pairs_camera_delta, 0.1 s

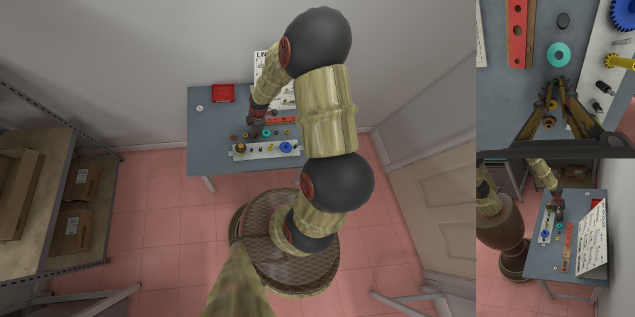R 83 -127 986, -1 36 93, 29 89 -34, 15. Camera 896, 0 -36 -93

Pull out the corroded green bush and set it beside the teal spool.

position x=+0 y=+0 z=+0 rotation rx=+0.3 ry=+0.1 rz=+0.0 grip=+12
